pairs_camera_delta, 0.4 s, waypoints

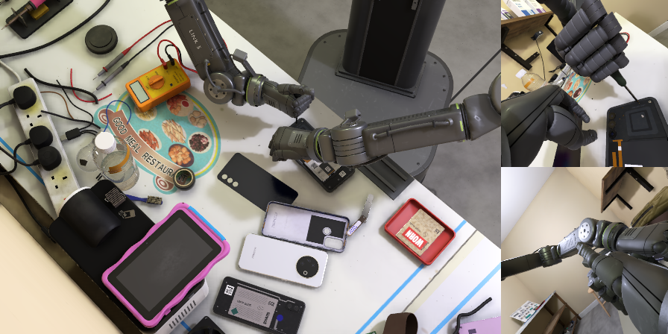R 139 -160 1420, 93 -36 2, 32 80 -51, 0, tips 59 78 67, 19 36 49, 5 34 43, -10 33 39, -23 30 41. L 68 -34 1470, -17 32 93, 93 38 4, 6, tips 12 -26 105, 13 -52 105, 5 -37 62, -8 -34 56, -18 -33 50. Base. Camera 1380, -3 -39 -92

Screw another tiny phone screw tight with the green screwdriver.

R: position x=+0 y=-1 z=-2 thumb thumb_x=-5 thumb_y=+3 thumb_z=+0 index index_x=-1 index_y=+1 index_z=-2 middle middle_x=+0 middle_y=+2 middle_z=+1 ring ring_x=+0 ring_y=+2 ring_z=+0 little little_x=+0 little_y=+1 little_z=-1 | L: position x=+0 y=+0 z=+0 grip=+1 thumb thumb_x=+0 thumb_y=+0 thumb_z=-1 index index_x=+0 index_y=-1 index_z=+0 middle middle_x=+0 middle_y=+0 middle_z=+1 ring ring_x=+0 ring_y=+0 ring_z=+1 little little_x=+0 little_y=+0 little_z=+0 | base forward=+0 left=+0 turn_left=+0.0
